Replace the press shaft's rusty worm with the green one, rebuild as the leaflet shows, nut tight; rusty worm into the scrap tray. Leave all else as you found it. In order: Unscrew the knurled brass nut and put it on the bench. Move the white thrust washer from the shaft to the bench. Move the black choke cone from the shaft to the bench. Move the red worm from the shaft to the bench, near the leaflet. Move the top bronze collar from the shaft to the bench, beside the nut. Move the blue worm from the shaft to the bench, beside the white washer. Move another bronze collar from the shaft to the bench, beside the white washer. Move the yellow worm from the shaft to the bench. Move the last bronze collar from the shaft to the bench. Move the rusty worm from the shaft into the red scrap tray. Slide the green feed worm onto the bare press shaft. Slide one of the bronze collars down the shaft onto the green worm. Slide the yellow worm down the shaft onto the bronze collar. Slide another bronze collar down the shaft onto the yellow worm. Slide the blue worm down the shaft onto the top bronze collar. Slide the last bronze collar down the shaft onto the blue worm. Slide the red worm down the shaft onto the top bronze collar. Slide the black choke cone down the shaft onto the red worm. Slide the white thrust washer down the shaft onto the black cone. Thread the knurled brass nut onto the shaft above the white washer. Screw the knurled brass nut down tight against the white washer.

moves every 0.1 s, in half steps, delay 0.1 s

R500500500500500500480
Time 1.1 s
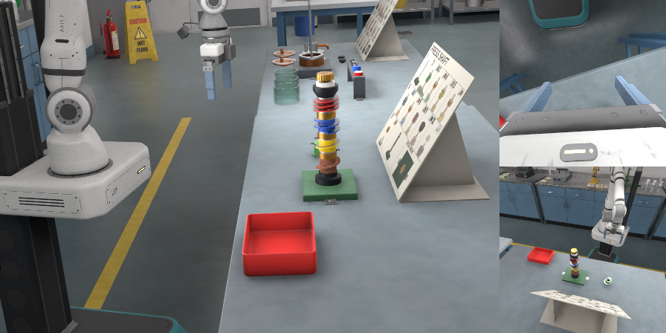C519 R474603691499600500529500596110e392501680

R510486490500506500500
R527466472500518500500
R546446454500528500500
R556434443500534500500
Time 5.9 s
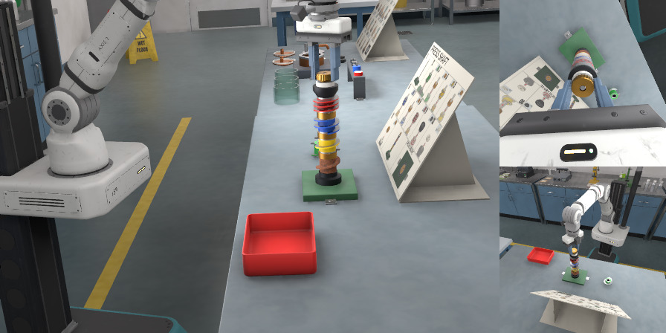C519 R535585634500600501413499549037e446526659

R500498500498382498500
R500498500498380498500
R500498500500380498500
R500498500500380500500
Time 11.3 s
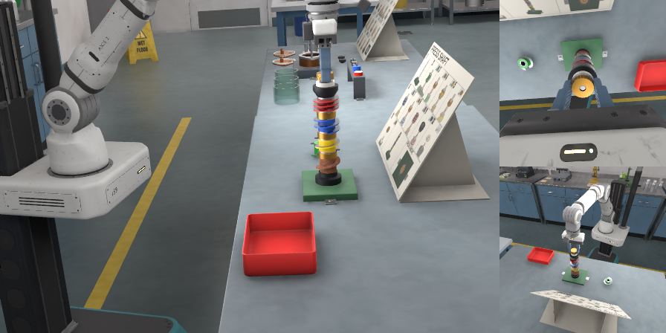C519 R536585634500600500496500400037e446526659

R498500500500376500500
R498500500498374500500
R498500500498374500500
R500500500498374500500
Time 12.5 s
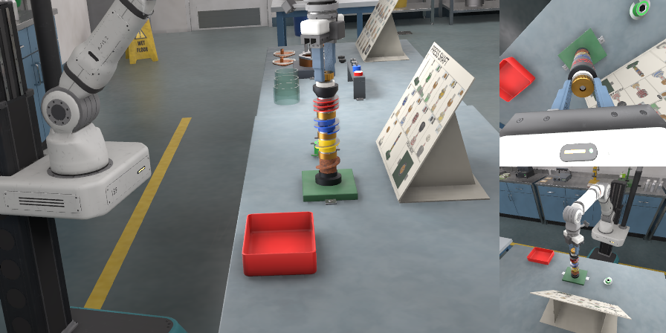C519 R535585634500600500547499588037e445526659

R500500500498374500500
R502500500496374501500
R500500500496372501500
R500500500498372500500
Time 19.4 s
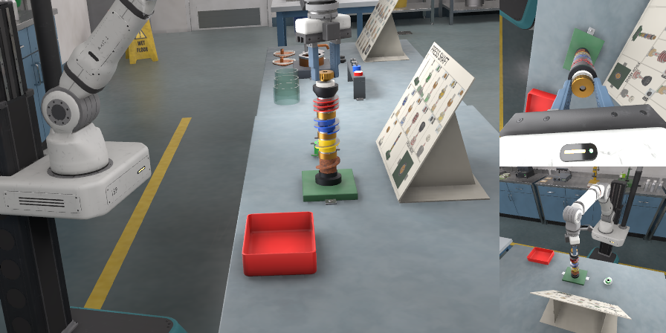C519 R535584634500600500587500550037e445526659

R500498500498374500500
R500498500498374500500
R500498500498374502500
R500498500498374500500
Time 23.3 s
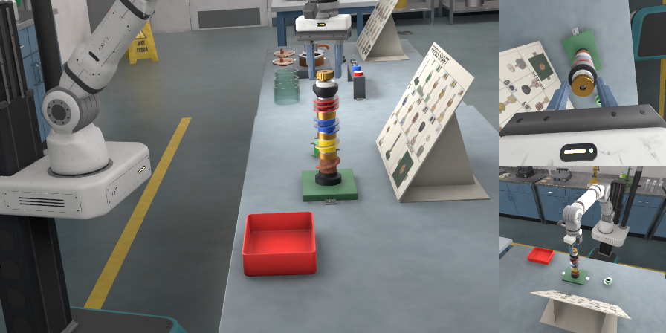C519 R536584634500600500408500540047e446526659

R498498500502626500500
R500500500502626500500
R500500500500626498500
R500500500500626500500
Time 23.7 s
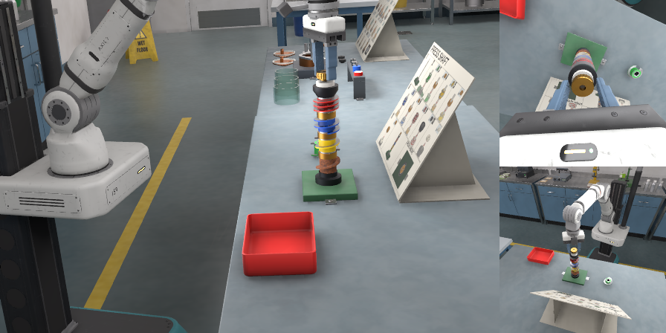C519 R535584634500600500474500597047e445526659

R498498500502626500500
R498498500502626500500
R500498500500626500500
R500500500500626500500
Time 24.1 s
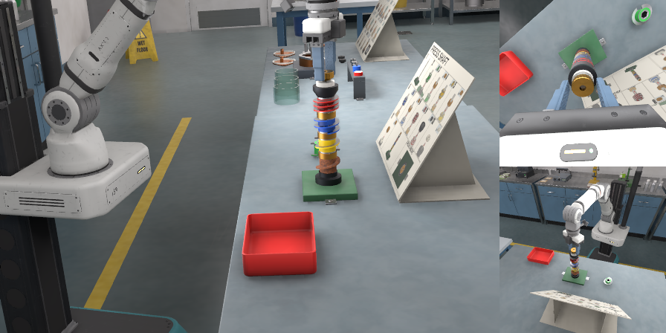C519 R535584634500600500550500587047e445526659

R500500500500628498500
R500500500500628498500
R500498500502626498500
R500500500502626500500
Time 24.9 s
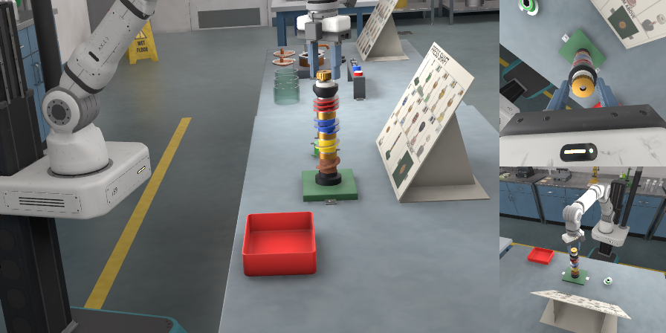C519 R535584634500600500565500424047e446526659

R500500500500614498500
R500500500500572498500
hold
hold
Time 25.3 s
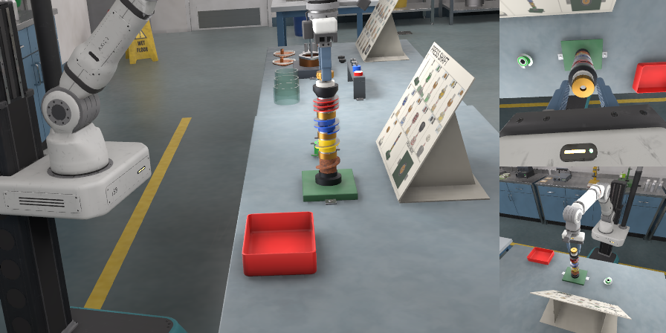C519 R536584634500600500496500400047e445526659

hold
R498498500500500500473
hold
hold
R500500500
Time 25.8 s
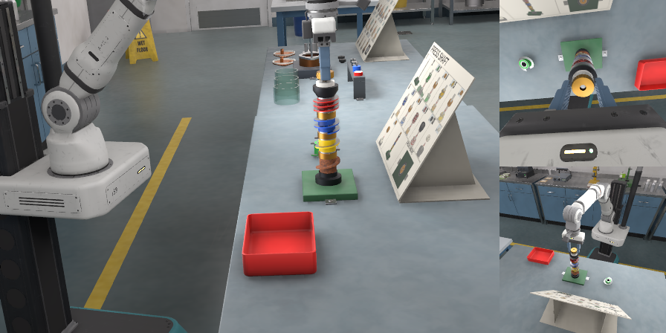C519 R535584634500600500494500400038e445526659

hold
hold
R500500500500488500500
R500500500500444500500
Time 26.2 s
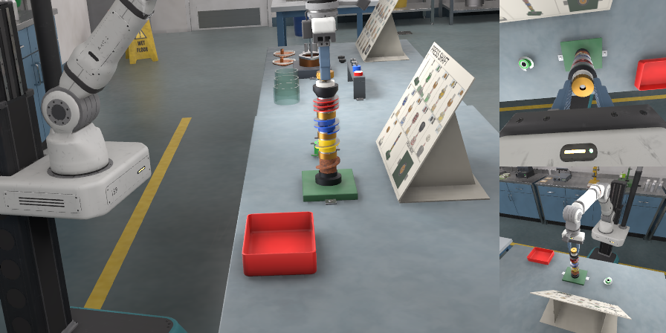C519 R535584634500600500495500400036e445526659

R500500500500400500500
R500500500500378502500
R500500500498376502500
R500500502498374500500
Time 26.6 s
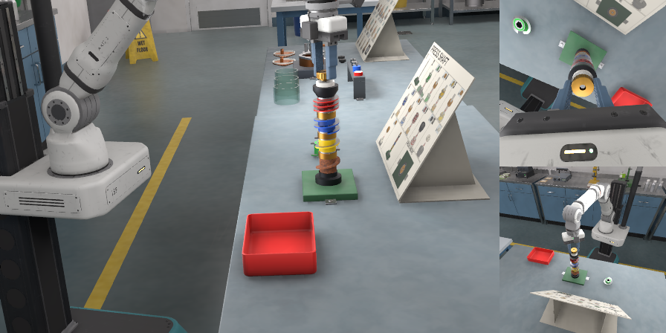C519 R535584634500600500550500413036e445526659

R500500502498374500500
R500500502498374500500
R500500502498374500500
R500500502500372500500
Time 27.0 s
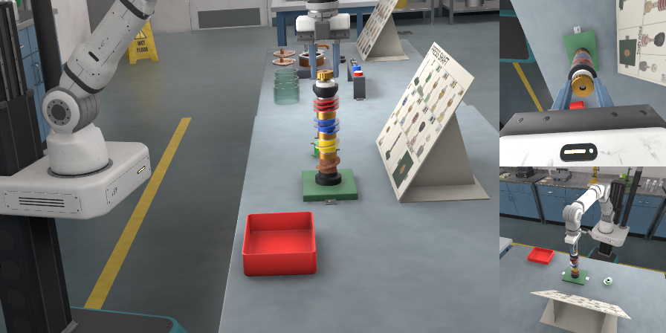C519 R535584634500600500600500496036e445526659

R500500502500372500500
R500500502498374500500
R500500502498374500500
R500500500498374500500
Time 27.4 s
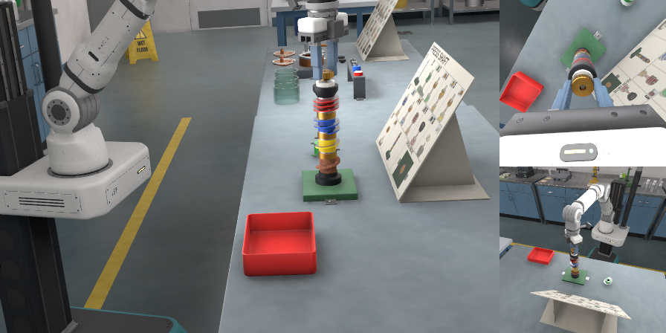C519 R535584634500600500574500568036e445526659

R500500500498374500500
R500500500498374500500
R500500500498374500500
R500500500496374501500
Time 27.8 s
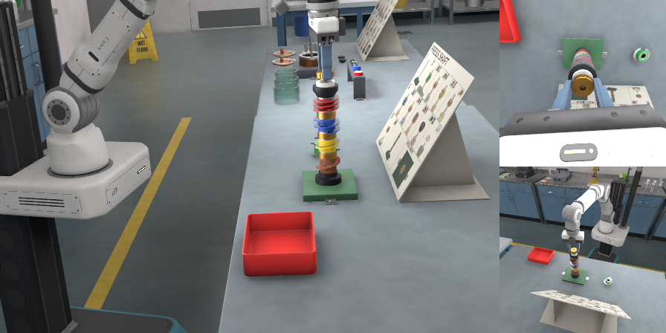C519 R535584634500600501482499598036e445526659

R500500500496374501500
R500500500498374498500
R500500500498372498500
R500500500498372498500
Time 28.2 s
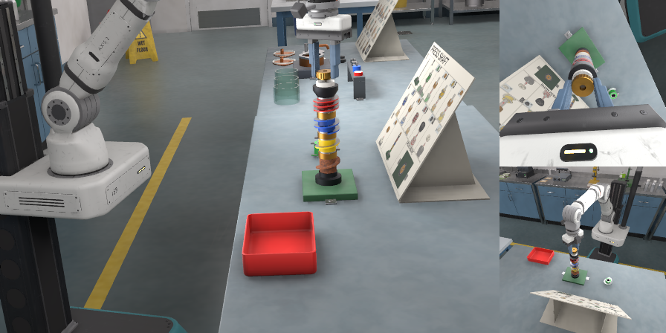C519 R535583634500600501418499557036e446526659

R500500500498374498500
R500500500500374498500
R500500500500374500500
R500500500500374500500
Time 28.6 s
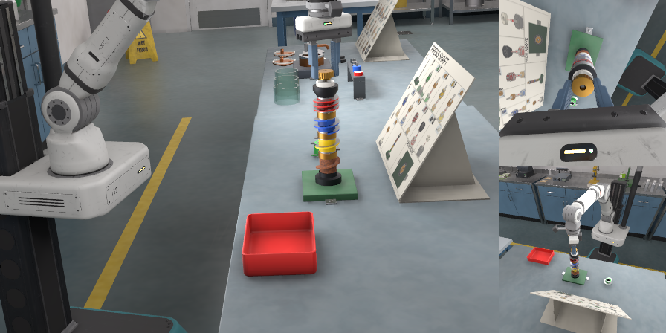C519 R535583634500600500408500461036e446526659

R500500500500386500500
R500500500500428500500
R500500500500472498500
hold
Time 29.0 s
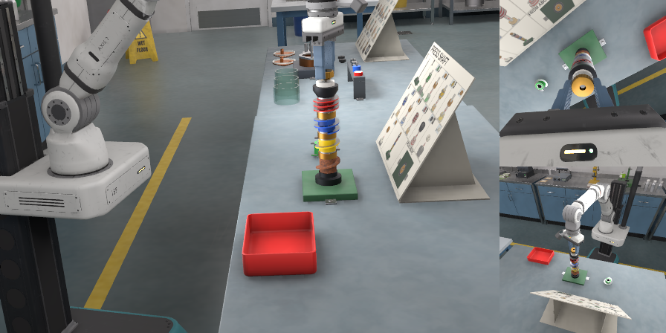C519 R535583634500600500449500414036e446526659

hold
R500500500500500500510
hold
hold
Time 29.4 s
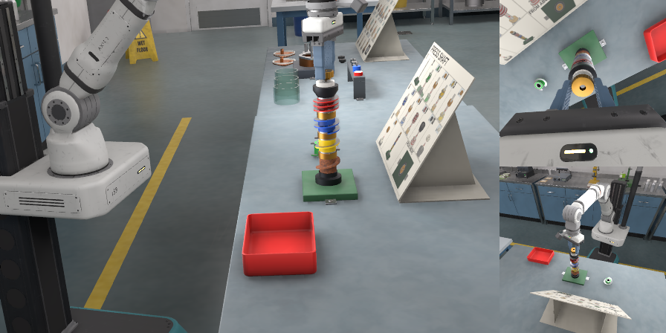C519 R535583634500600500451500413040e445526659

hold
R500500500500512500500
R500500500500554500500
R500500500500598500500
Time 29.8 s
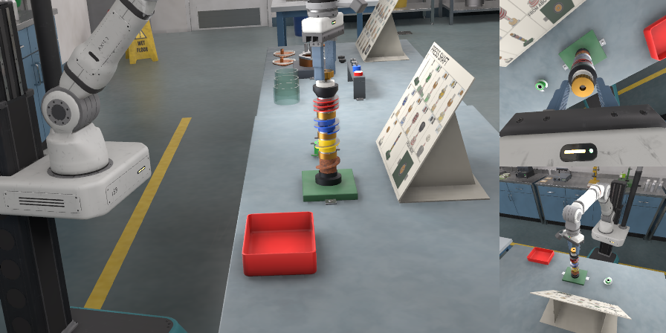C519 R535584634500600500445500416046e446526659

R500498500500620500500
R500498500500624500500
R500500500500624498500
R500500500500624498500
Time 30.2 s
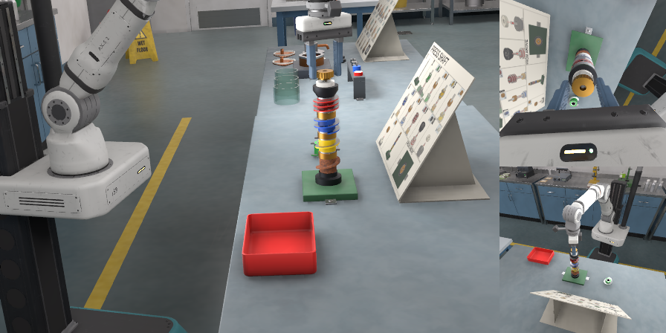C519 R536583634500600500401500484046e446526659

R498500500502624500500
R500500500502626500500
R500500500500626500500
R500498502500624500500
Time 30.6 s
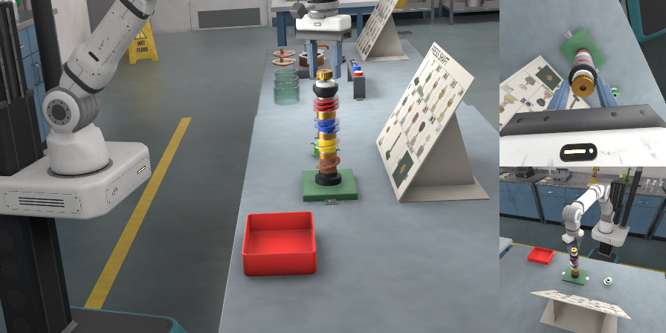C519 R536584634500600500426500567046e445526659

R498498500502624500500
R500500498502624500500
R500500500500624500500
R500500502500624500500
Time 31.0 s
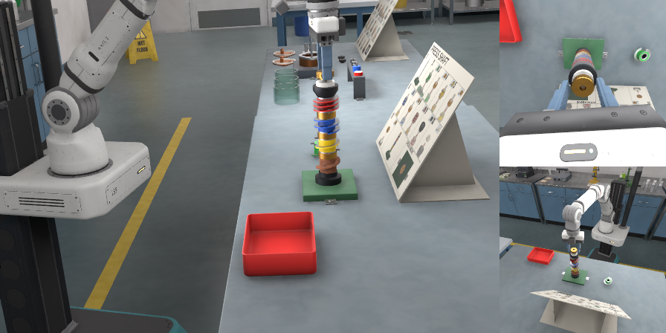C519 R535583634500600500504500600046e445526659

R498500500500626500500
R498498498502626498500
R500500500502624498500
R500498500500624500500
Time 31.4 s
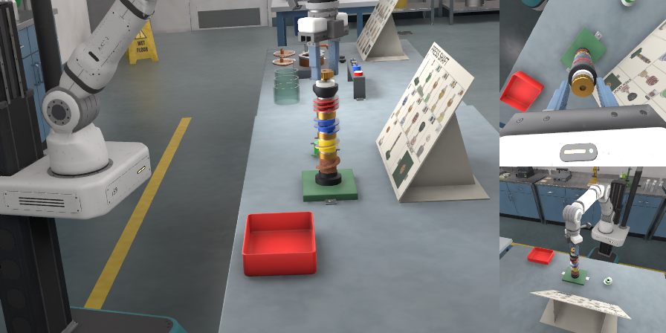C519 R535584634500600500573500568046e445526659

R500500500500624500500
R500500500502624500500
R498500500502624498500
R500498500500626500500
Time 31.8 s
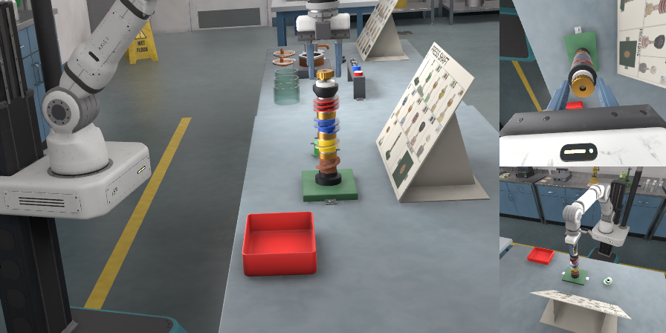C519 R535584634500600500597500476046e446526659

R500500502500626500500
R500500500500624500500
R500500500500624498500
R500498500500614498500
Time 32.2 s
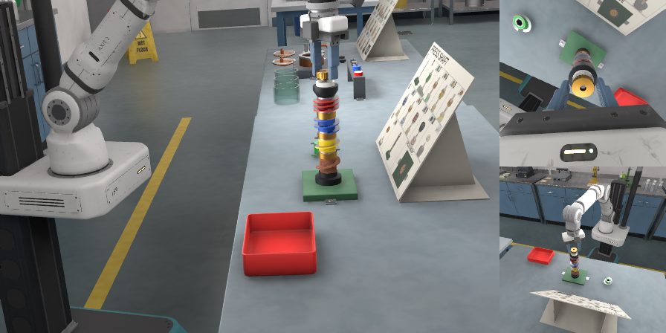C519 R535584634500600500543500410046e446526659

R500500500502570500500
R500498500502526500500
R500500500500504500500
hold
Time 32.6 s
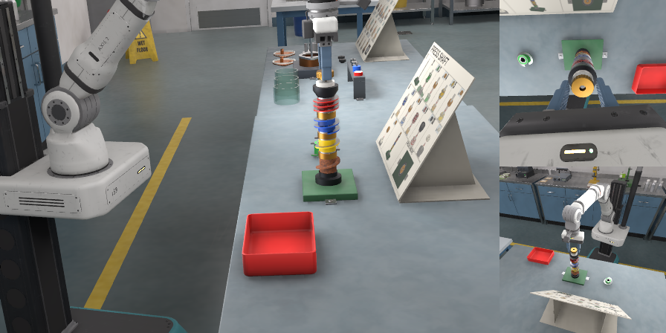C519 R536583634500600501501501400046e446526659

hold
R500498498500500500474
hold
hold
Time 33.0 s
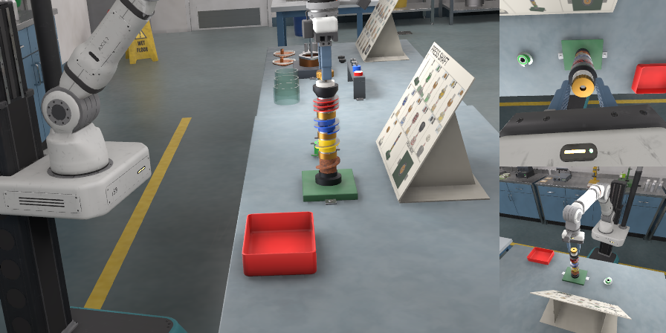C519 R536583634500600500501500400039e446526659

hold
R500500500500488500500
R500500500500446500500
R500500500500402500500
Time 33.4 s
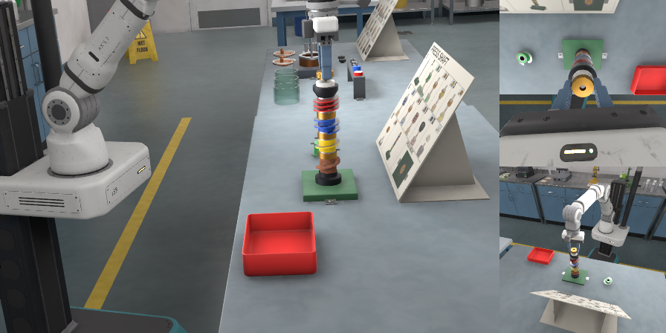C519 R536583634500600500508500400036e446526659

R500500500500380500500
R500500500498376500500
R500500500498376500500
R500500500498376500500
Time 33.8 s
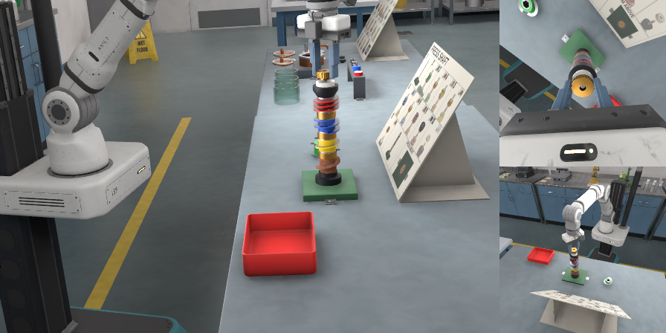C519 R535583634500600500579500439036e446526659

R500500500498374500500
R500500500498374500500
R500500500498376500500
R500500500498376500500
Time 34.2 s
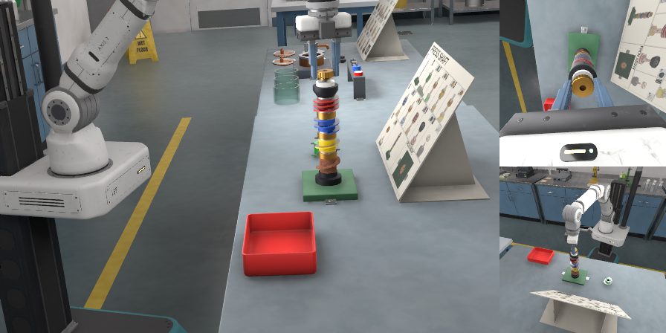C519 R535583634500600500597500523036e446526659

R500500500498374500500
R500500500498374500500
R500502500498376500500
R500502500498376500500
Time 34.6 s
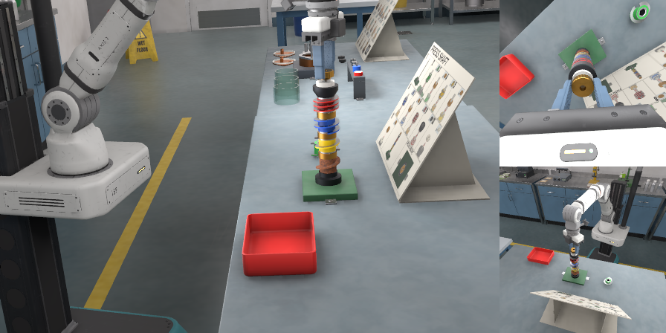C519 R535583634500600501544500590036e446526659

R500502500498376500500
R500502500498374500500
R500502500498374498500
R500502500498374498500
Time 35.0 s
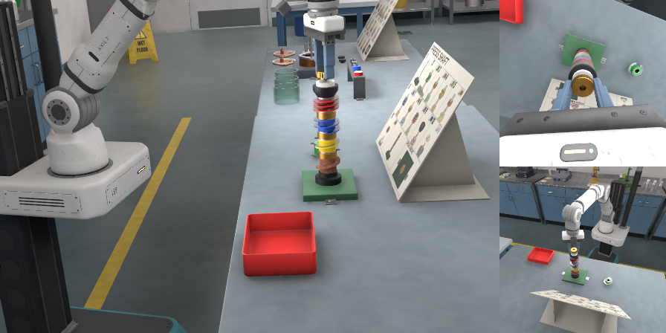C519 R535583634500600501458499591036e446526659

R500502500498376500500
R500502500498376500500
R500502500498376500500
R500502500498376500500
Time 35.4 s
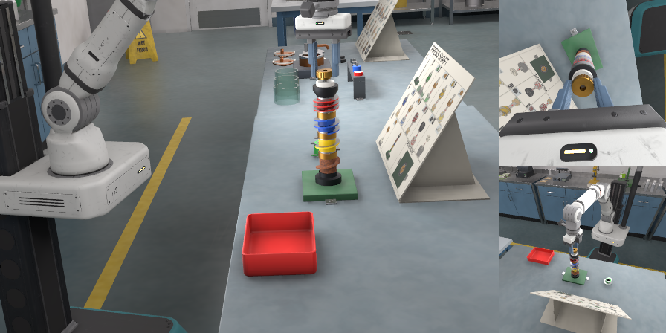C519 R535583634500600500407500536036e445526659

R500502500500376500500
R500502500500374500500
R500502500500374500500
R500500500498386500500
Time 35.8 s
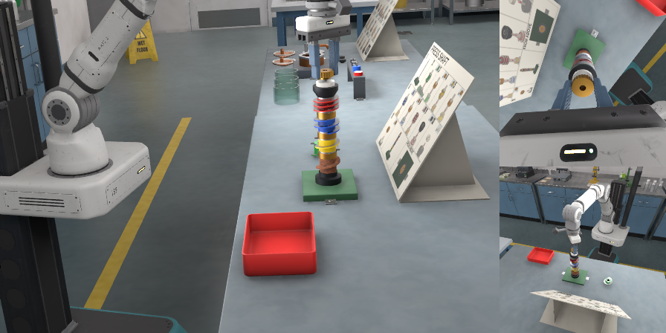C519 R535583634500600500420500441036e445526659

R500498500498430500500
R500494500500474500500
R500492500
R500492500
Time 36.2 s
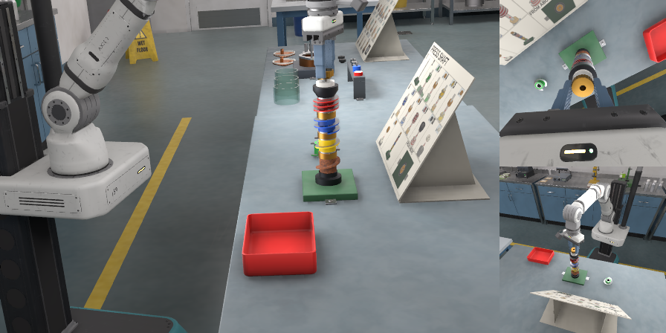C519 R536583634500600500451500413036e445526659

R498494500500500500500
hold
hold
hold
R500468502
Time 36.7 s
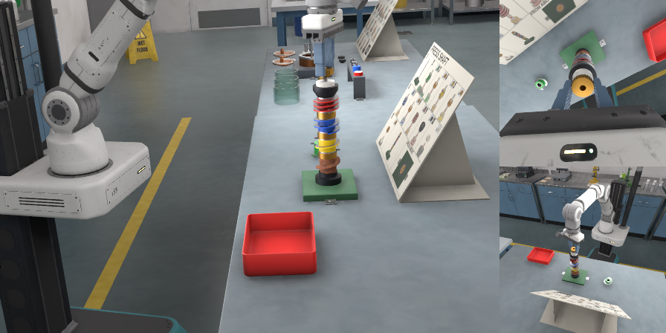C519 R535582634500600500451500413036e445526659

R498438511500506500500
R494432542500524500500
R492454577500544500500
R490484600500556500500
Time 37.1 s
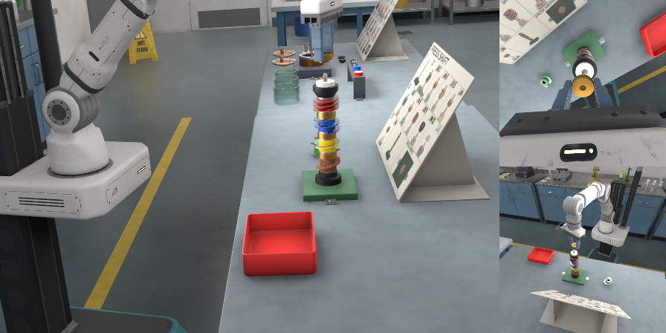C519 R535573637500600500445500416036e445526661

R488514607500562500500
R489540602502564500500
R489558594502564500500
R492576577502560500500
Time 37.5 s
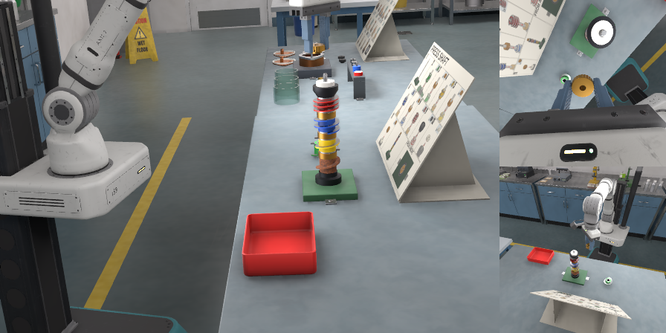C519 R533574658500600500416500446036e440520670

R492590561500554500500
R496602540500544500500
R497608525500536500500
R498612511502530500500
